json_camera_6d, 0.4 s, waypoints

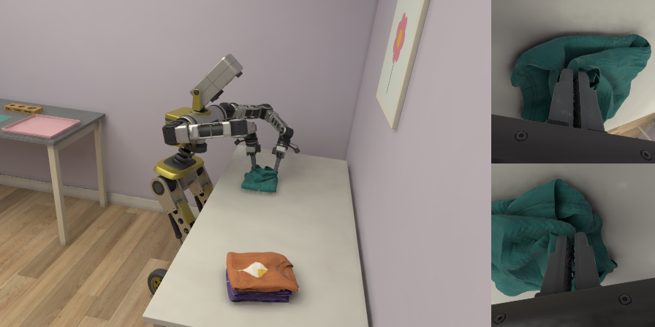R 46 12 2126, 11 95 30, 17 -31 93, 5. L 161 32 2111, -29 96 -7, -11 -11 -99, 3. Base. Camera 1735, 8 -91 -41
{"right": {"position": [0.046, 0.012, 2.126], "rotation": [-0.979, 0.052, 0.198, 0.172, -0.313, 0.934], "gripper": 0.005}, "left": {"position": [0.161, 0.032, 2.111], "rotation": [0.951, 0.276, -0.140, -0.114, -0.109, -0.987], "gripper": 0.003}, "base": [0.000, 0.000, 0.000]}

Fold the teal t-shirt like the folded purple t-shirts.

{"right": {"position": [0.047, 0.011, 2.128], "rotation": [-0.979, 0.044, 0.200, 0.174, -0.334, 0.926], "gripper": 0.024}, "left": {"position": [0.161, 0.030, 2.113], "rotation": [0.951, 0.276, -0.140, -0.114, -0.110, -0.987], "gripper": 0.024}, "base": [0.000, 0.000, 0.000]}
